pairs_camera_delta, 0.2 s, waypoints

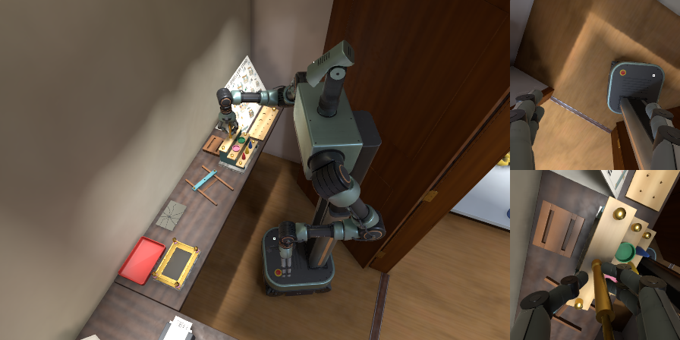R -139 -208 1779, 3 60 80, 100 -4 -1, 16, tips 0 -17 145, 12 16 147, -12 16 147. L 128 402 1488, 0 66 75, -10 -75 66, 126, tips 0 75 145, 12 -74 147, -12 -74 147. Base. Camera 1513, 1 -59 -81

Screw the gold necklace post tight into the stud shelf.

R: position x=+0 y=+0 z=+0 rotation rx=+0.0 ry=+0.0 rz=+0.1 grip=-10 thumb thumb_x=+0 thumb_y=+5 thumb_z=+0 index index_x=+0 index_y=-5 index_z=+0 middle middle_x=+0 middle_y=-5 middle_z=+0 | base forward=+0 left=+0 turn_left=+0.0
